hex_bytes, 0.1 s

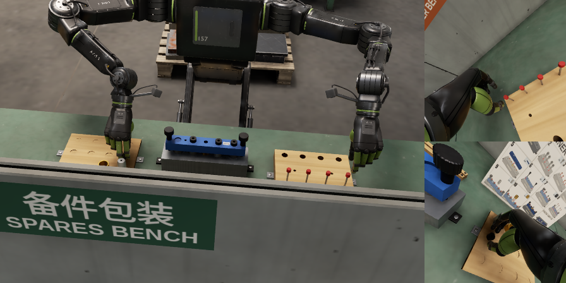R -224 1032 1064, -1 100 0, -8 0 -100, 27, tips 15 26 124, 24 68 125, 6 68 126, -10 40 66, -21 39 59. L 427 924 929, 0 100 -1, 8 1 100, 20, tips 15 -22 125, 15 -72 125, 6 -43 75, -10 -40 66, -22 -39 60. Base. Camera 1869, 3 68 73, 100 -4 0

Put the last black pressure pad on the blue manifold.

7FD7FB82B800800800B88800800800800800800800800800800800800800800800800800800800800800C99800800800800800800800800800800800800800800800800800800
